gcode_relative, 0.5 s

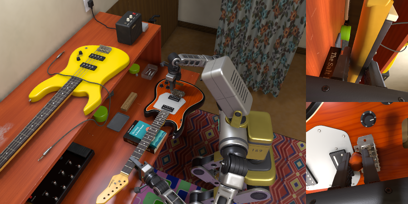R 370 -384 105, 2 5 -100, -35 -93 -6, 17. L 518 145 85, 78 -63 -1, -3 -5 100, 22. Base. Camera 263 916 1368, 12 -67 -73, -99 -15 -3

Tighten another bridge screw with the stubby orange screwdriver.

T1 G91 G1 X-3.6 Y-2.8 Z0.4 A-0.8 B3.2 C-64.0 S9.9
T2 G91 G1 X0.0 Y0.0 Z0.0 A0.0 B0.0 C0.0 S0.0
